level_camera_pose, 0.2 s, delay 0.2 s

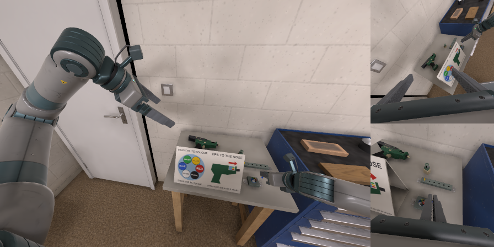R 396 554 380, 2 74 67, 100 0 -3, 5. L -82 210 403, 48 73 48, 47 25 -85, 128. Base. Camera 630, 0 55 84, 100 0 0
R599639345502574567600500497005 L479553351548573548547525415128 B500500500

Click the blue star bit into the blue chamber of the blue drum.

R589640345502574567600500497000
